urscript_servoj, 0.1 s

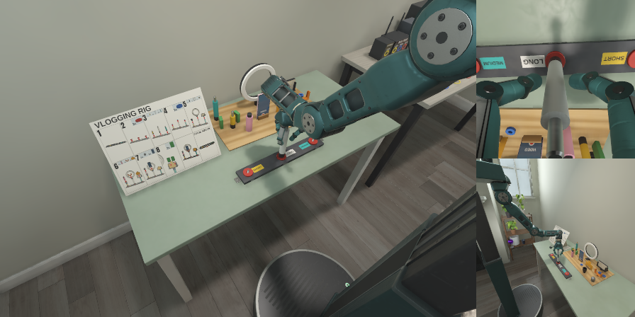R joints 23 27 56 -36 -100 -67, 437 -219 130, 0 0 -100, 73 68 0, 38, tips 0 -28 153, 24 14 152, -24 14 152. Torso joints 838. Base. Camera 61 434 846, 46 -47 -76, -72 -70 0
servoj([0.3965, 0.4757, 0.9818, -0.6361, -1.7482, -1.1705])
rq_move(189)
set_thumb([0.000, -0.028, 0.153])
set_index([0.024, 0.014, 0.152])
set_middle([-0.024, 0.014, 0.152])
set_torso([0.838])
set_base([0.000, 0.000, 0.0000])

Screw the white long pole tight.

servoj([0.3789, 0.3521, 1.1845, -0.7037, -1.5387, -1.5500])
set_index([0.024, 0.013, 0.152])
set_middle([-0.024, 0.013, 0.152])
set_base([0.000, 0.000, -0.0001])
